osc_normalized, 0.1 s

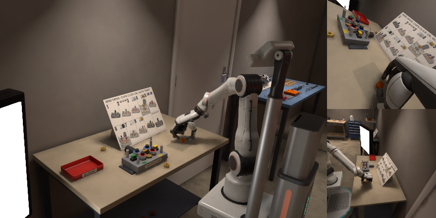R 509 -177 22, 0 -1 -100, 87 50 0, 20, tips 24 38 155, 24 96 157, 9 62 105, -14 58 94, -30 56 84. Base. Camera -326 1218 794, 55 -77 -34, -80 -60 6

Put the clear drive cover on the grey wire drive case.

[-0.005, -0.003, -0.030, 0.000, 0.000, 0.000, 0.71, 0.000, 0.000, 0.000, 0.000, 0.000, 0.000, 0.000, 0.000, 0.000, 0.000, 0.000, 0.000, 0.000, 0.000, 0.000, 0.000, 0.000, 0.000]
